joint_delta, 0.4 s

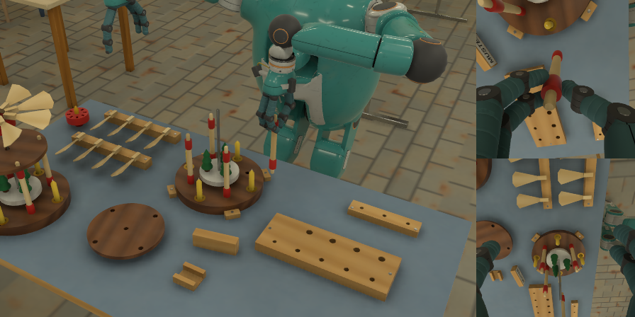R joints 115 82 -67 92 -68 109 39, 470 -310 1140, -1 4 -100, -100 -5 0, 115, tips 0 -67 146, 12 65 146, -12 65 147. L joints 106 60 -66 113 -81 94 -117, 438 117 1005, 5 -1 -100, -97 25 -6, 8, tips 0 13 145, 12 -15 146, -12 -10 146. Torso joints 441. Base. Camera 1420 624 1709, -68 -43 -59, -53 85 0

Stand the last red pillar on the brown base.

R502500501500501502501501t500499500i500500500m500500500 L515373492507478486401492t500491496i500509497m500505498 T499 B500500500
